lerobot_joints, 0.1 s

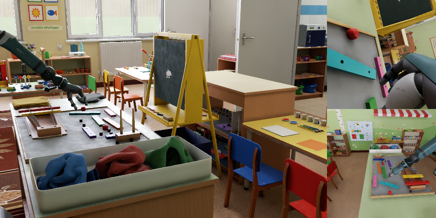R joints -89 32 101 -4 -34, 68 666 79, 35 28 -89, -44 89 10, 35, tips 15 12 124, 15 82 126, 6 43 74. Torso joints 471. Base. Camera 1943 270 534, -88 41 -25, 43 90 0
{"j1.pos": -89.2, "j2.pos": 32.4, "j3.pos": 101.1, "j4.pos": -3.9, "j5.pos": -34.3, "grip.pos": 37, "thumb_x.pos": 14.9, "thumb_y.pos": 12.2, "thumb_z.pos": 124.2, "index_x.pos": 14.8, "index_y.pos": 81.7, "index_z.pos": 125.5, "middle_x.pos": 6.1, "middle_y.pos": 43.3, "middle_z.pos": 73.9, "t1.pos": 470.8, "forward.pos": 0.0, "left.pos": 0.0, "turn_left.pos": 0.0}

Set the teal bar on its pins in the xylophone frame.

{"j1.pos": -92.5, "j2.pos": 34.7, "j3.pos": 97.5, "j4.pos": -2.2, "j5.pos": -41.3, "grip.pos": 37, "thumb_x.pos": 15.0, "thumb_y.pos": 12.1, "thumb_z.pos": 124.2, "index_x.pos": 14.9, "index_y.pos": 81.9, "index_z.pos": 125.5, "middle_x.pos": 6.0, "middle_y.pos": 43.3, "middle_z.pos": 74.1, "t1.pos": 470.8, "forward.pos": 0.1, "left.pos": 0.0, "turn_left.pos": 0.0}
